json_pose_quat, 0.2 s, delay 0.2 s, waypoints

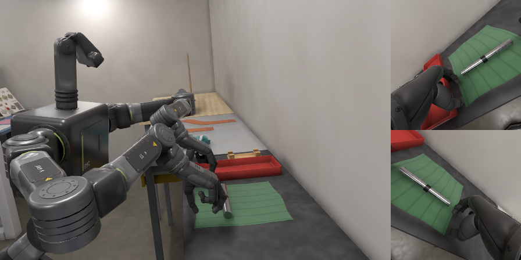R 463 -136 873, 0 0 -100, 99 15 0, 34, tips 15 22 124, 24 72 125, 7 72 125, -10 40 67, -21 40 60. L 427 94 877, 0 0 -100, -99 -15 0, 36, tips 15 -21 125, 24 -72 126, 6 -72 126, -10 -40 66, -22 -39 60. Base. Camera 571 -887 1269, -15 96 -24, 99 13 -9
{"right": {"position": [0.463, -0.136, 0.873], "rotation": [0.000, 0.650, 0.760, 0.000], "gripper": 0.034, "thumb": [0.015, 0.022, 0.124], "index": [0.024, 0.072, 0.125], "middle": [0.007, 0.072, 0.125], "ring": [-0.010, 0.040, 0.067], "little": [-0.021, 0.040, 0.060]}, "left": {"position": [0.427, 0.094, 0.877], "rotation": [0.001, 0.758, -0.652, 0.002], "gripper": 0.036, "thumb": [0.015, -0.021, 0.125], "index": [0.024, -0.072, 0.126], "middle": [0.006, -0.072, 0.126], "ring": [-0.010, -0.040, 0.066], "little": [-0.022, -0.039, 0.060]}, "base": [0.000, 0.000, 0.000]}

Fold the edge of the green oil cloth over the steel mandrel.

{"right": {"position": [0.461, -0.127, 0.866], "rotation": [0.000, 0.650, 0.760, 0.001], "thumb": [0.015, 0.023, 0.124], "index": [0.024, 0.071, 0.126], "middle": [0.007, 0.071, 0.125], "little": [-0.021, 0.039, 0.059]}, "left": {"position": [0.427, 0.094, 0.866], "rotation": [0.001, 0.757, -0.653, 0.000], "thumb": [0.015, -0.020, 0.125], "little": [-0.021, -0.039, 0.060]}}
